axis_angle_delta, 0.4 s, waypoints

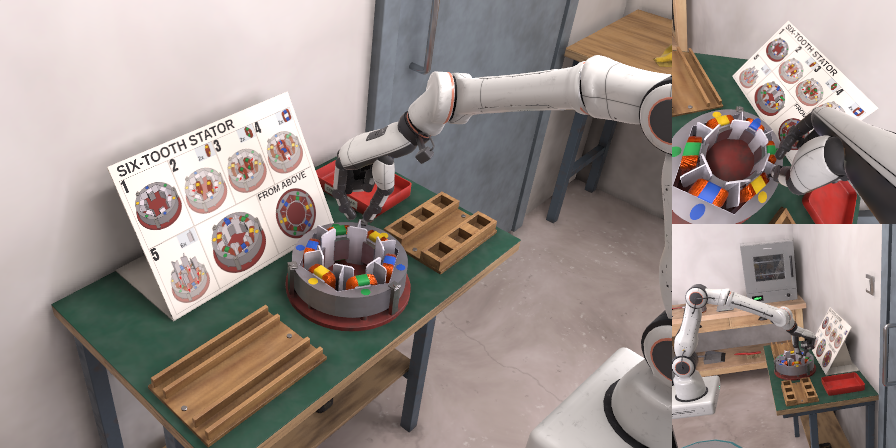R 673 88 117, -1 2 -100, 86 51 0, 0, tips 23 51 177, 30 84 177, 8 57 91, -14 53 84, -30 54 77. Base. Camera -103 924 961, 56 -56 -61, -68 -73 4

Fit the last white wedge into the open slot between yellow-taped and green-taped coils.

position: -2.4 3.7 5.6; rotation: -0.31 -0.48 0.82 14.2; gripper: 4.5; thumb: -0.2 -3.2 0.0; index: -0.8 3.0 0.2; middle: 0.1 0.4 1.3; ring: 0.0 0.3 0.8; little: 0.1 0.1 0.6
base: 0.0 0.0 0.0
